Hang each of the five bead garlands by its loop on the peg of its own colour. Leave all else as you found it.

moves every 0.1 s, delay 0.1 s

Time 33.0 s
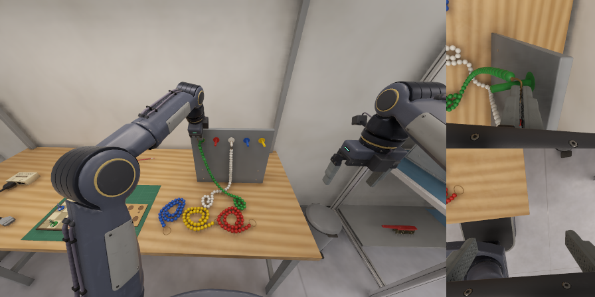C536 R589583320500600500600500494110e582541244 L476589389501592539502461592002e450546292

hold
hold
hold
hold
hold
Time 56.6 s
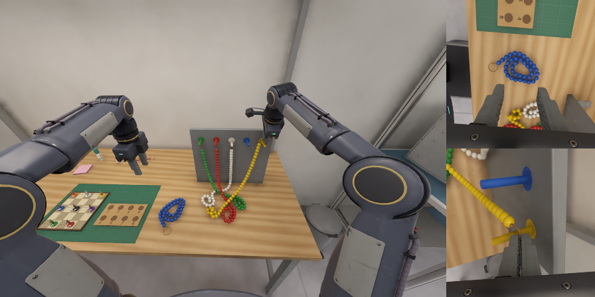C536 R546589387501592539503461592002e570551291 L426598349500600501503499600040e430541270

hold
hold
hold
hold
hold
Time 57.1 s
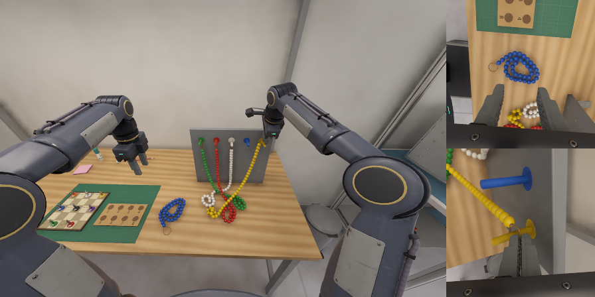C536 R546589387501592539503461592002e570551291 L426598349500600501503499600040e430541270

hold
hold
hold
hold
hold
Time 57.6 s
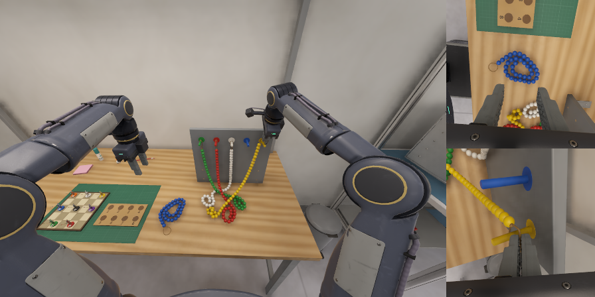C536 R546589387501592539503461592002e570551291 L426598349500600501503499600040e430541270

hold
hold
hold
hold
hold
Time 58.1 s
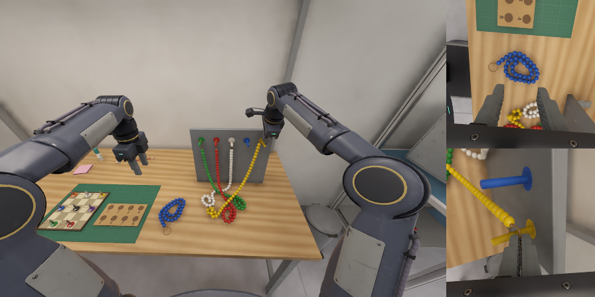C536 R546589387501592539503461592002e570551291 L426598349500600501503499600040e430541270

hold
hold
hold
R500499499500500500512
hold
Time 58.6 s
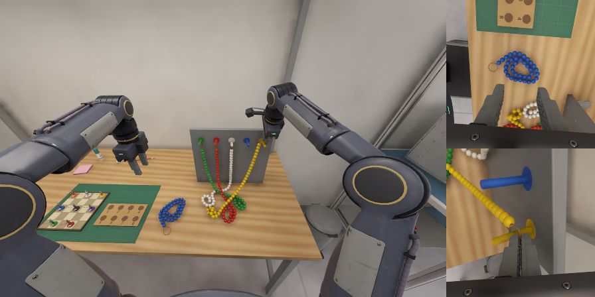C536 R546589387501592539503461592002e570551291 L426598349500600501503499600040e430541270

hold
hold
hold
hold
hold
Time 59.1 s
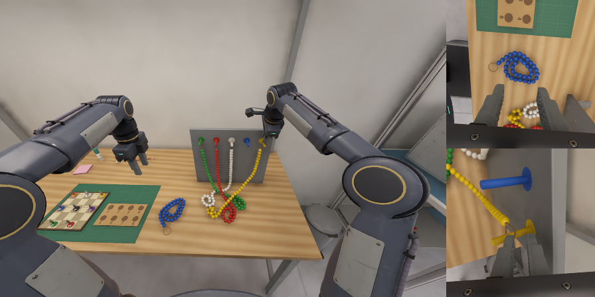C536 R546589387501592539503461592014e570551291 L426598349500600501503499600040e430541270

hold
R502492479 L505510489500499500474
R505486459501500500500 L510523478500498500500
R512483447 L513533471500498500500
R519488447500500500526 L512541473500497500500
